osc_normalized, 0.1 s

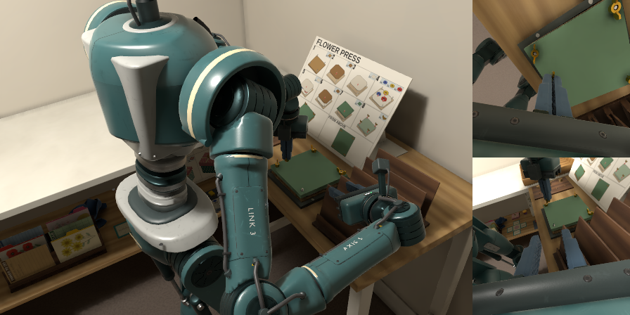R 267 -278 184, 31 87 -38, 94 -33 1, 32. L 352 -12 96, -1 0 -100, 60 -80 0, 2. Base. Camera -291 -699 793, 45 66 -60, 79 -61 -9

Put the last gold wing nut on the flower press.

[0.000, 0.000, 0.000, 0.000, 0.000, 0.000, 0.42, -0.046, -0.143, -0.025, 0.005, -0.002, 0.060, 1.00, 0.000, 0.000, 0.000]
